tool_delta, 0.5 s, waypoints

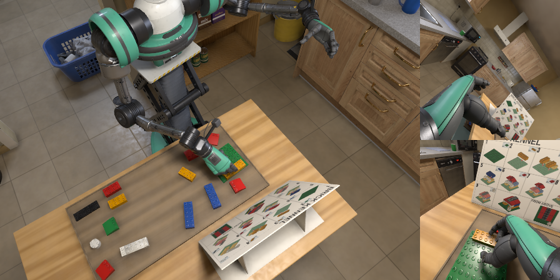R 39 1068 520, 36 88 31, 60 4 -80, 27, tips 15 18 124, 14 78 126, 6 43 74, -10 40 66, -22 39 59. L 373 825 881, -43 2 -90, -90 -2 43, 96, tips 15 12 123, 21 -106 124, 4 -106 125, -13 -107 122, -28 -104 102. Base. Camera 2014, -3 86 50, 100 4 0

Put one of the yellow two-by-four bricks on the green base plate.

R504499490501500499501t500497500i501501499m500500499r500500500l500500500 L500501500 B500500500
